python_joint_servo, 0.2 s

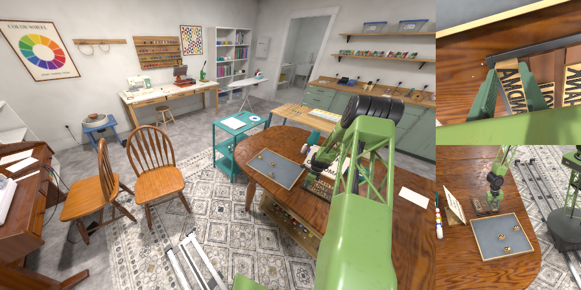R joints 8 56 99 0 24 -76, 888 -109 24, 0 0 -100, 93 -38 0, 35. Torso joints 702. Base. Camera 21 228 878, 75 31 -59, 38 -93 0
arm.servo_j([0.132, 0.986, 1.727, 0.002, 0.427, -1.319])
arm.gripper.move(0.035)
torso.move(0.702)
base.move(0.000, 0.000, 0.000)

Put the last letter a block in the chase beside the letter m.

arm.servo_j([0.132, 0.988, 1.726, 0.002, 0.426, -1.320])
arm.gripper.move(0.050)
